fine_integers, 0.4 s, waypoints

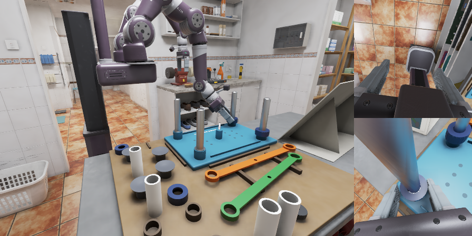R 460 -293 919, 50 -47 -72, -68 -73 0, 56. L 439 180 1136, 0 0 -100, 0 -100 0, 94. Base. Camera -108 -884 1192, 40 86 -32, 90 -43 -2
46045,-29271,91890,24981,-9832,10010,5619,43904,17953,113648,-31403,2,41,9400,0,0,0

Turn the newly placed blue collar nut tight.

45726,-30331,91983,24957,-9861,10003,5577,43850,18135,113644,-31418,1,15,9400,6,40,12
